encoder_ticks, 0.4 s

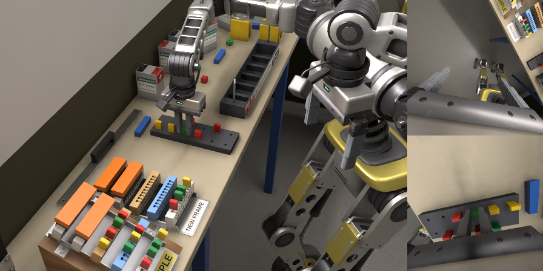R joints 88 52 -100 110 -95 80 8, 411 -214 899, 0 0 -100, 77 -64 0, 17. L joints -4 128 40 111 -42 101 -138, 298 272 1221, 0 0 -100, 0 -100 0, 110. Torso joints 415. Base. Camera 688 782 1735, -24 -73 -64, -95 32 0
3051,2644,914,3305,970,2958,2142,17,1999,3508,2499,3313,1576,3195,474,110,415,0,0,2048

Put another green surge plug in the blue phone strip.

3088,2628,937,3301,1010,2999,2149,0,1997,3501,2495,3324,1570,3187,477,110,420,0,0,2048
